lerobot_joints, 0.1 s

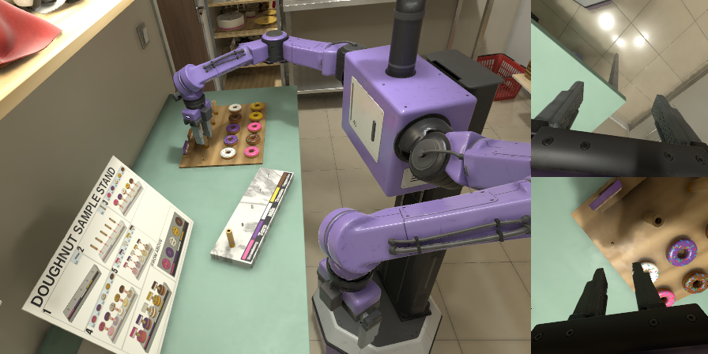R joints 93 54 88 86 -53 -110 -75, 562 -308 109, 0 0 -100, -61 -79 0, 36. L joints 31 125 146 127 90 90 -173, 334 440 171, 0 0 -100, -34 94 0, 94. Torso joints 772. Base. Camera 472 741 780, -7 -76 -65, -98 18 -10
{"right_j1.pos": 92.7, "right_j2.pos": 53.9, "right_j3.pos": 87.8, "right_j4.pos": 86.4, "right_j5.pos": -53.0, "right_j6.pos": -109.6, "right_j7.pos": -74.6, "right_grip.pos": 39, "left_j1.pos": 31.5, "left_j2.pos": 125.3, "left_j3.pos": 146.4, "left_j4.pos": 126.7, "left_j5.pos": 89.5, "left_j6.pos": 89.8, "left_j7.pos": -172.5, "left_grip.pos": 100, "t1.pos": 772.2, "forward.pos": 0.0, "left.pos": 0.0, "turn_left.pos": 0.0}

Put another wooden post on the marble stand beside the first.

{"right_j1.pos": 88.3, "right_j2.pos": 57.6, "right_j3.pos": 93.7, "right_j4.pos": 81.4, "right_j5.pos": -54.4, "right_j6.pos": -112.5, "right_j7.pos": -113.9, "right_grip.pos": 39, "left_j1.pos": 31.5, "left_j2.pos": 125.5, "left_j3.pos": 146.7, "left_j4.pos": 126.6, "left_j5.pos": 89.6, "left_j6.pos": 90.2, "left_j7.pos": -172.8, "left_grip.pos": 100, "t1.pos": 770.0, "forward.pos": 0.0, "left.pos": 0.0, "turn_left.pos": 0.0}
